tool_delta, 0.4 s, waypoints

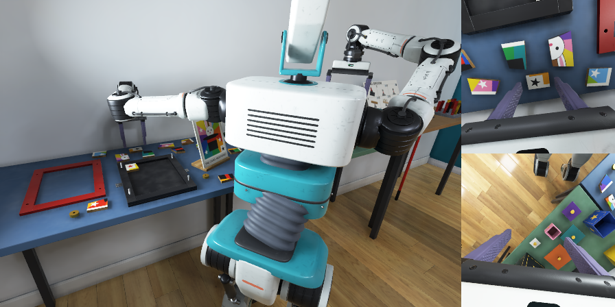R 466 226 1013, 0 100 0, -90 0 44, 128. L -445 463 1099, 0 100 0, -90 0 -44, 78. Base. Camera 1323, 1 42 91, 100 -3 0

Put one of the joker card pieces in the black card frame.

R500500500 L500500520500500500489
